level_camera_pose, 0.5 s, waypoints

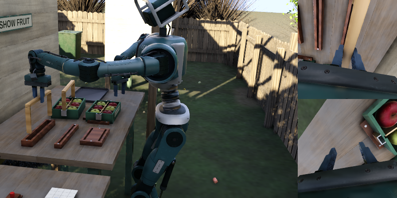R -154 601 1959, 0 100 0, -60 0 -80, 59. L -497 504 1474, 0 100 0, -99 0 12, 21. Base. Camera 685, 2 31 95, 100 -5 0
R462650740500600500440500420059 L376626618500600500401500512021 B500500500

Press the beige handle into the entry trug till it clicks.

L397613635500600500401500512000
